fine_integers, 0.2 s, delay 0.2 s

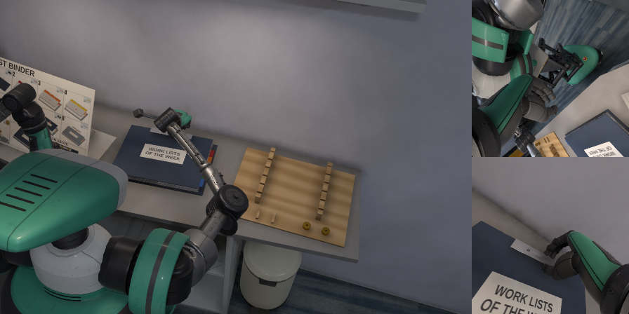R 653 -11 909, 6 6 -100, 100 1 6, 18, tips 15 29 124, 24 61 126, 6 62 125, -10 43 56, -22 42 51. L 300 167 1099, 38 -43 -82, 91 2 41, 12, tips 15 -33 124, 21 -60 125, 4 -60 125, -12 -61 122, -27 -63 109. Base. Camera -311 -416 2050, 62 12 -77, 24 -97 5
65287,-1104,90888,-22084,-22297,-1342,1764,1519,2932,12446,2424,6144,12591,643,6249,12479,-1037,4290,5585,-2215,4181,5103,29979,16684,109921,18603,17146,-231,1179,1487,-3344,12418,2129,-6033,12490,361,-6012,12486,-1206,-6129,12191,-2702,-6253,10913,0,0,0

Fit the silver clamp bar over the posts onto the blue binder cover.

65285,-1102,90889,-22083,-22296,-1343,2364,1518,2662,12448,2332,6400,12603,641,6504,12486,-1055,4309,5571,-2174,4188,5106,29967,16674,109923,18604,17146,-230,1173,1452,-3344,12393,2131,-6073,12572,363,-5999,12479,-1180,-6182,12171,-2710,-6248,10915,14,3,0
